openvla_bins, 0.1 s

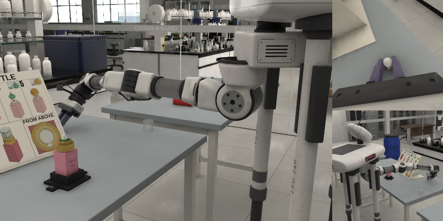R -434 65 1372, -53 80 -27, -66 -20 73, 22. Base. Camera 428, 0 -97 -25

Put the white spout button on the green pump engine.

128 124 127 128 128 128 36 128 128 128
